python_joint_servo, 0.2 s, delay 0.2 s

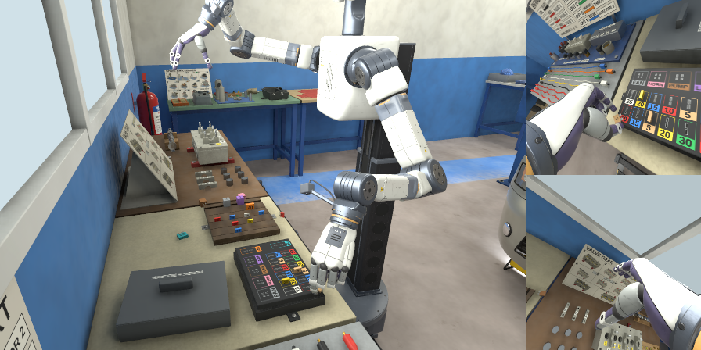R joints 100 24 -69 92 -115 99 -119, 596 -63 1261, 0 0 -100, 100 0 0, 96, tips 15 -12 123, 21 106 124, 4 106 125, -13 107 122, -28 104 102. L joints -20 29 40 106 24 -70 28, 356 605 858, 7 -7 -100, -63 -78 1, 14, tips 15 -26 124, 15 -67 125, 7 -43 74, -10 -40 66, -22 -40 58. Torso joints 763. Base. Camera 579 1133 1352, -17 -90 -39, -98 19 0
right.servo_j([1.738, 0.426, -1.210, 1.613, -2.002, 1.724, -2.068])
right.gripper.move(0.096)
right.move_thumb(0.015, -0.012, 0.123)
right.move_index(0.021, 0.106, 0.124)
right.move_middle(0.004, 0.106, 0.125)
right.move_ring(-0.013, 0.107, 0.122)
right.move_little(-0.028, 0.104, 0.102)
left.servo_j([-0.346, 0.507, 0.703, 1.844, 0.425, -1.215, 0.493])
left.gripper.move(0.014)
left.move_thumb(0.015, -0.026, 0.124)
left.move_index(0.015, -0.067, 0.125)
left.move_middle(0.007, -0.043, 0.074)
left.move_ring(-0.010, -0.040, 0.066)
left.move_little(-0.022, -0.040, 0.058)
torso.move(0.763)
base.move(0.000, 0.000, 0.000)

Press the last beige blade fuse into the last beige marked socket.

left.servo_j([-0.389, 0.415, 0.888, 1.711, 0.904, -0.997, 0.305])
left.gripper.move(0.015)
left.move_index(0.015, -0.068, 0.125)
left.move_middle(0.007, -0.044, 0.074)
left.move_little(-0.022, -0.039, 0.059)
